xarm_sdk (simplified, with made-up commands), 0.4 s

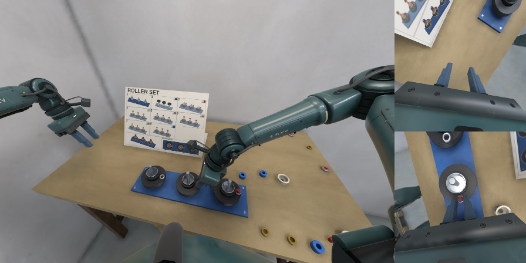R 366 -63 69, 12 32 -94, 93 -36 -1, 15. L 564 336 146, -3 -27 -96, -100 9 0, 38. Base. Camera 115 -14 491, 78 -12 -61, -16 -99 0
right.set_servo_cartesian([366.5, -63.2, 68.9, -179.7, -20.2, 68.7])
right.set_gripper_position(118)
left.set_servo_cartesian([563.5, 335.7, 146.1, 179.9, -16.0, -95.1])
left.set_gripper_position(290)
base.move(0.0, 0.0, 0.0)

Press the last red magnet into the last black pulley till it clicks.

right.set_servo_cartesian([366.7, -62.2, 75.8, -179.7, -20.2, 68.8])
right.set_gripper_position(193)
left.set_servo_cartesian([563.5, 335.7, 146.1, 179.8, -16.0, -95.1])
base.move(-0.1, -0.2, 0.0)
